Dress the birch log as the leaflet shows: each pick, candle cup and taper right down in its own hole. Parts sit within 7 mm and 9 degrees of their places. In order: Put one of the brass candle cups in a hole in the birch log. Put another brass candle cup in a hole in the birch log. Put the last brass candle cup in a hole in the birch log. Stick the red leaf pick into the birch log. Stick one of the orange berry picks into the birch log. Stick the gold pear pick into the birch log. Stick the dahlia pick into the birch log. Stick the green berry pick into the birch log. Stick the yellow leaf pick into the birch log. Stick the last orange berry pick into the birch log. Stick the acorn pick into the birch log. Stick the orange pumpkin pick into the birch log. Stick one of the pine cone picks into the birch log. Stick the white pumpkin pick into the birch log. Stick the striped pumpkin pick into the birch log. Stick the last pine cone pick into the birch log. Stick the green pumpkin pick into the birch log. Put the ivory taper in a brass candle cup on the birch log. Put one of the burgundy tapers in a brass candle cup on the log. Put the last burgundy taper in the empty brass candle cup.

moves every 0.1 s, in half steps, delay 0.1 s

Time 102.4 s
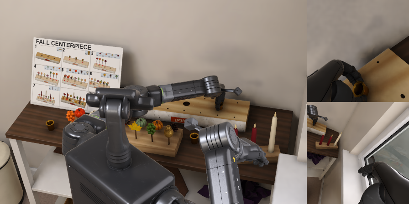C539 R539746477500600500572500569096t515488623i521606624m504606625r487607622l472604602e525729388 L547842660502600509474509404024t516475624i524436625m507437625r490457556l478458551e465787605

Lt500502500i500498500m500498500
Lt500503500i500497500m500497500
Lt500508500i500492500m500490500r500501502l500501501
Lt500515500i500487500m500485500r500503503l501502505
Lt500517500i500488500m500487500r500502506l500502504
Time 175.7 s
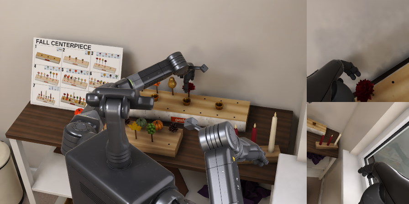C539 R539746477500600500572500569096t515488623i521606624m504606625r487607622l472604602e525728388 L516825679502600508474509404063t515492624i524414625m506414625r490460566l479461559e438789614

L446474411504508500500
L439488400504508498500
L438492396504510498500
L438494396502510500500
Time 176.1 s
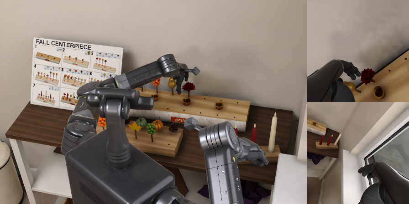C539 R539745477500600500572500569096t515488623i521606624m504606625r487607622l472604602e525729388 L505820660504599512468513406063t515492624i524414625m506414625r490460566l478461560e419790615

L438494396502510500500
L440494398502510500500e414482485
L438494396502510500500
L438494396502510500500
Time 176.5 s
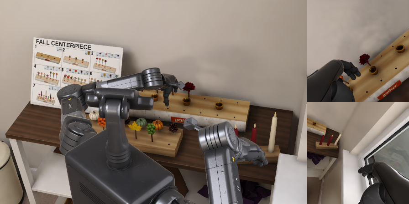C539 R539746477500600500572500569096t515488623i521606624m504606625r487607622l472604602e525729388 L494818644506599515463516409063t515492624i524414625m506414625r490460566l478461560e402788612

L440498398502510500500
L443502402502510498500
L448510411502508498500
L458522428500506500500
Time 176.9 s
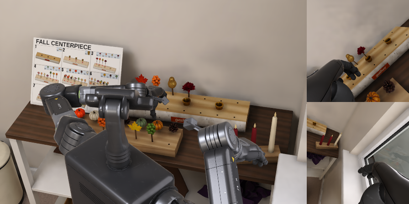C539 R539745477500600500572500569096t515488623i521606624m504606625r487607622l472604602e525729388 L481818622509598517457519412063t515492624i524414625m506414625r490460566l478461560e389783608

L473530453500504500500
L487532473
L497524488
L500514498
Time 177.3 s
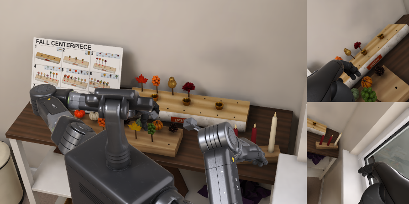C539 R539745477500600500572500569096t515488623i521606624m504606625r487607622l472604602e525729388 L477823616509598517455520413063t515492624i524414625m506414625r490460566l478461560e385783606

L502504500
hold
hold
hold
hold
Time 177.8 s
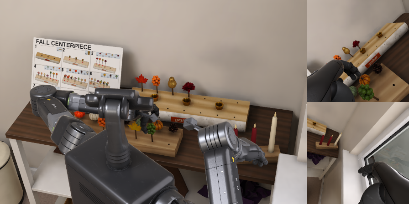C539 R539745477500600500572500569096t515488623i521606624m504606625r487607622l472604602e525729388 L477824615509598517455519413063t515492624i524414625m506414625r490460566l478461560e385783606

L502500504
L504500504
hold
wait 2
L502510502t500497500i500503500m500503500
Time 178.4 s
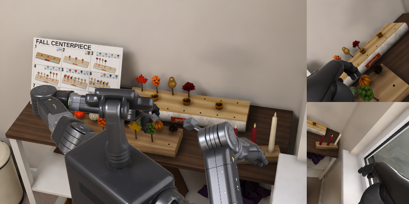C539 R539745477500600500572500569096t515488623i521606624m504606625r487607622l472604602e525729388 L477824616509598517455519413063t515492624i524414625m506414625r490460566l478461560e385783606

L502520504500502502500t500495500i500505500m500505500
L502528504t500495500i500505500
L502526504t500495500i500505500m500505500
L502522502t500496500i500505500m500505500
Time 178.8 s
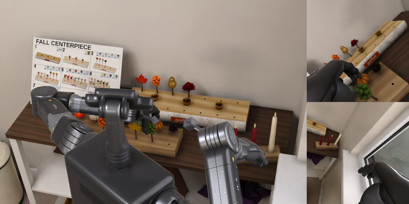C539 R539745477500600500572500569096t515488623i521606624m504606625r487607622l472604602e525729388 L478829616508598517454519413053t515487624i524420625m506419625r490460566l478461560e385785606

L502518502t500496500i500505500m500505500
L502514502t500496500i500505500m500505500
L500510502t500496500i500505500m500505500
Lt500496500i500505500m500505500
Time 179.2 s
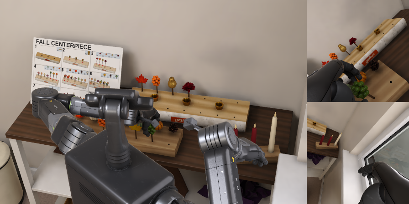C539 R539745477500600500572500569096t515488623i521606624m504606625r487607622l472604602e525729388 L478832616508598517454519413042t515482624i524426625m506426625r490460566l478461560e385786605

Lt500496500i500505500m501505500
Lt500496500i500505500m501505500
Lt500496500i500505500m500505500
Lt500496500i500505500m500501500
